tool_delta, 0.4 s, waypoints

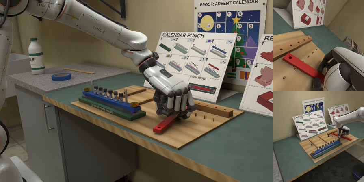R 111 358 859, 2 100 -2, 82 -3 -57, 8, tips 24 44 154, 27 85 156, 9 61 93, -14 58 83, -30 58 75. Base. Camera 1229, -1 28 96, 100 5 0

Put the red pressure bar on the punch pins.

R500483431500501485492t503520491i503481489m500502496r499503497l500501498 B500500500
